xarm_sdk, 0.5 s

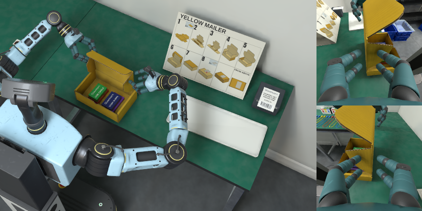R 518 -134 176, -1 86 -50, 100 3 3, 33, tips 18 -25 131, 19 25 131, -19 25 131, -19 -25 131. L 535 114 176, -14 -85 -50, -99 17 -2, 33, tips 18 24 131, 19 -25 131, -19 -25 131, -19 25 131. Base. Camera -386 -638 1692, 47 20 -86, 46 -89 4
right.set_servo_cartesian([517.6, -134.0, 175.5, 176.8, -59.7, 94.3])
right.set_gripper_position(255)
right.move_thumb(18.5, -24.9, 131.2)
right.move_index(18.6, 24.8, 131.1)
right.move_middle(-18.6, 25.4, 130.8)
right.move_ring(-18.6, -25.0, 131.2)
left.set_servo_cartesian([535.0, 113.9, 175.6, -177.5, -59.8, -101.9])
left.set_gripper_position(252)
left.move_thumb(18.2, 24.3, 130.7)
left.move_index(18.6, -25.0, 130.9)
left.move_middle(-18.6, -25.0, 130.7)
left.move_ring(-18.6, 24.9, 130.9)
base.move(0.0, 0.0, 0.0)

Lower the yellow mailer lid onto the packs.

right.set_servo_cartesian([518.5, -119.3, 175.1, 176.5, -59.5, 97.3])
right.set_gripper_position(261)
right.move_thumb(18.5, -24.7, 131.5)
right.move_index(18.6, 24.1, 130.8)
right.move_middle(-18.6, 25.6, 130.8)
left.set_servo_cartesian([534.6, 99.6, 176.1, -177.4, -59.8, -104.4])
left.set_gripper_position(261)
left.move_thumb(19.2, 25.4, 131.5)
left.move_index(18.6, -24.9, 130.9)
left.move_middle(-18.6, -25.4, 130.3)
base.move(0.1, 0.1, 0.0)
